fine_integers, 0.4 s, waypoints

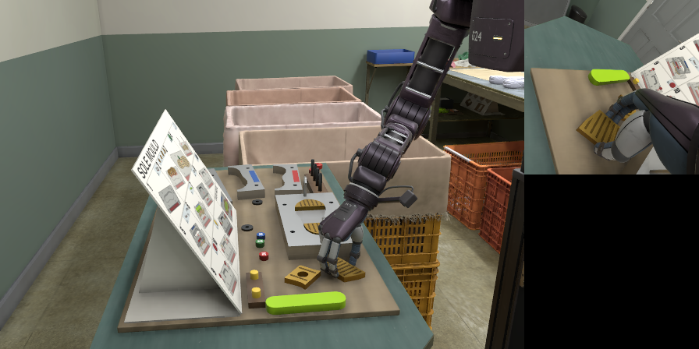R 368 32 26, 0 0 -100, 88 47 0, 37, tips 13 14 105, 20 63 105, 5 63 105, -8 34 51, -17 34 47. Base. Camera 607 784 483, -12 -93 -34, -99 13 -2
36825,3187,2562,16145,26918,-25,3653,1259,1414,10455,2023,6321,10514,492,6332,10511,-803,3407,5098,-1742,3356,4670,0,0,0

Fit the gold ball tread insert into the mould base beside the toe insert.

36801,3392,5256,16282,26861,2,2198,1468,4062,9676,1891,4886,10212,450,4898,10091,-803,3407,4899,-1742,3356,4470,0,0,0
